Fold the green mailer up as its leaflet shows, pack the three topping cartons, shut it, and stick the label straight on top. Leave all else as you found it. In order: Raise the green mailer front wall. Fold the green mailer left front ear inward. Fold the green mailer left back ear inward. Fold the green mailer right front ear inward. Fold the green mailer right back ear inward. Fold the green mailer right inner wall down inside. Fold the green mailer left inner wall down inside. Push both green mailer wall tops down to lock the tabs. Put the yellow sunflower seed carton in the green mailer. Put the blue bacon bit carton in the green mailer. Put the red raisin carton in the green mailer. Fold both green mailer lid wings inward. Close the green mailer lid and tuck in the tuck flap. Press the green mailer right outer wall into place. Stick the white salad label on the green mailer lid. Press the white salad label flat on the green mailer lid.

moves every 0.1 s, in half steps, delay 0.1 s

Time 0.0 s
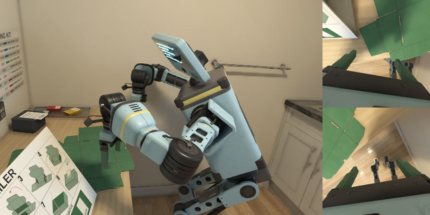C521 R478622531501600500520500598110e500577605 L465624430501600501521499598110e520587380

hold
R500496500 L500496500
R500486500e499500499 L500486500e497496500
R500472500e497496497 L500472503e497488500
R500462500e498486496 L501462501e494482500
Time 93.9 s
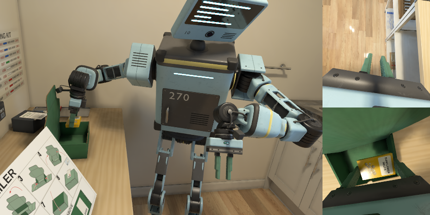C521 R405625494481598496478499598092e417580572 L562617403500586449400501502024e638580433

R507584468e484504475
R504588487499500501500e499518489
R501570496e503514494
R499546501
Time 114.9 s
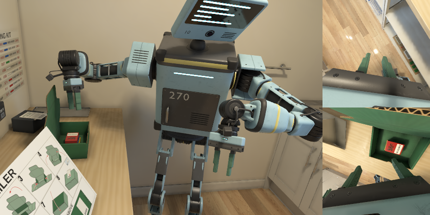C521 R415595479521594473438534571087e410576563 L561615408492592462419516556034e642573433

R517454483490472478500 L499496504504520493500e501486496
R519460482490472478460 L500498506504522493500
R522472485486476482460 L500496506504520493500
R528488487481478488460 L499500507504520493500
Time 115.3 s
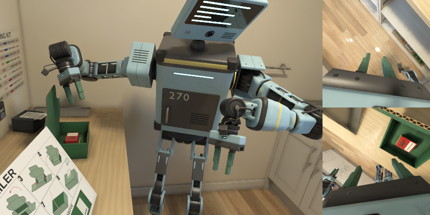C521 R420585475542587473431550553072e407574558 L561614410491593466430519569034e642571433

R531502490473482494470 L499496507504522493500
R531514490467486500500 L499496507504520493500
R532524491466488502500 L499498507504520493500
R535532494466488502500 L499498507504522493500
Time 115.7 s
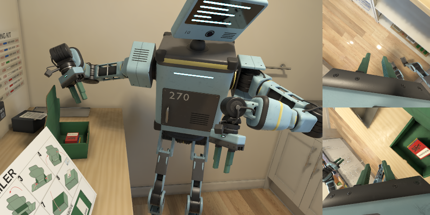C521 R426587473549578461427561531034e411582562 L561613411491595470443520580034e642569432

R535534494465488503500 L499498504504520493500
R536534492465488503500 L499496504504520493500
R536536492466488502500 L500496506504520493500
R536536492466488502500 L500498506504520493500
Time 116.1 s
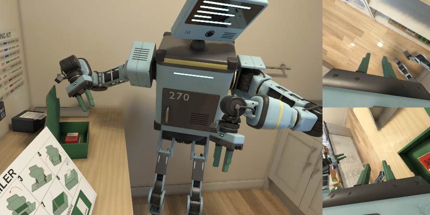C521 R434594472551567446424564507034e422594569 L561613412492596474458521588034e641568432

R536536492465488503500 L499498507504522493500
R536536492465488503500 L499496507504522493500
R535536494466486502500 L500498506502520491500
R537536495466486502500 L500498506502520491500
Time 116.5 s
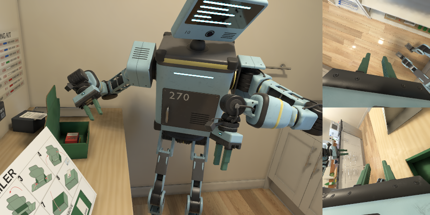C521 R443602470556552435423562483034e436607572 L561612414494597478474520595034e640567431

R536536492465488503500 L499498507504520493500
R536536492465488503500 L499498507504520493500
R536536492466488502500 L500498506504520493500
R535532494469488502500 L499496504504520493500
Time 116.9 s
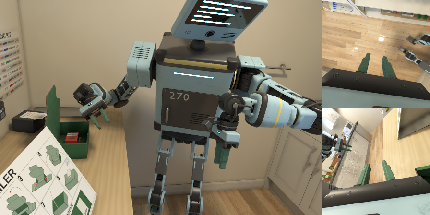C521 R451610468562534429425552460034e452617572 L561612415496598481491518598034e639565430

R521520497482492502500
L499500501501504499500
R500500500
R500500500500500500500
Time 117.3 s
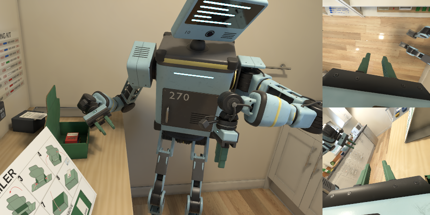C521 R454614467565527429426546450034e456619571 L561611416498599483499517599034e638565430

hold
hold
hold
B501501496
B502501489
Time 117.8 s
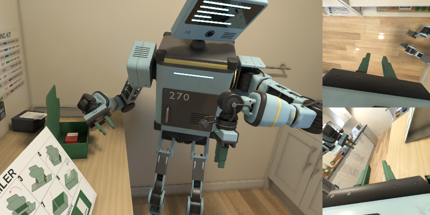C521 R454614468565526429426546450034e456619571 L560611416498599483499517599034e637565429

L501500499 B503502481
B504503473
B505504466
B507505459
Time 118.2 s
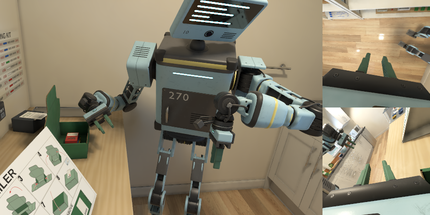C521 R451614472560527424423546455034e461619576 L554611413496599483505517598034e630565420

B508506452
B509507446
B509507440
B510507435
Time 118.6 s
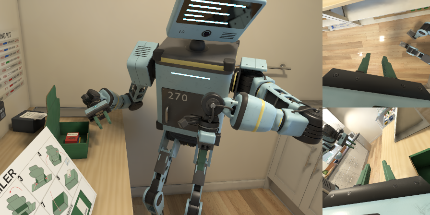C521 R446614483547527416417546468034e473619585 L538611409494599484520517596034e614565403

B511508431
R499500499 B512508427
B513508424
B513509421
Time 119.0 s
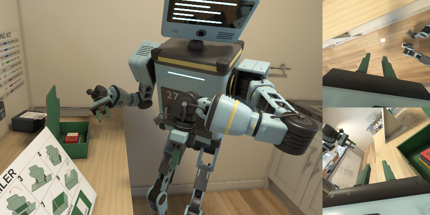C521 R442614500528527408412546487034e490619594 L516611408491599486541517590034e587565385

B513509419
B513509419
B514509419
B514509419
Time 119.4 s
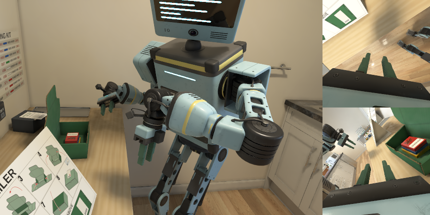C521 R441614520504527404412546509034e511619599 L490611412487599488562517577034e554565372

B513509420
B512509424
B512508426
B511508430
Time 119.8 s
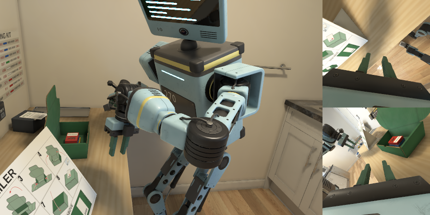C521 R445614539481527406416546530034e532619598 L466611422485599492579517559034e519565369

B511508435
B510507440
B509506445
B508506450
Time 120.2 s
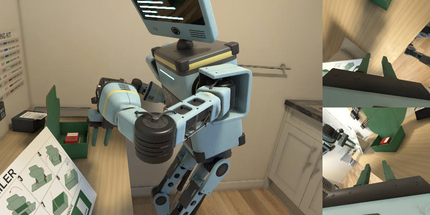C521 R452614553462527411424546546034e548619594 L450611435484599495589517543034e492565371

B507505457
B506504464
B504503472
B503503479
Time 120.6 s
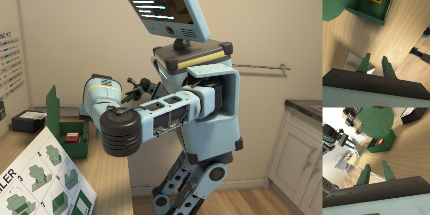C521 R457614561452527417430546555034e558619591 L440611444483599497594517531034e476565375

B502502487
B501501494
hold
hold
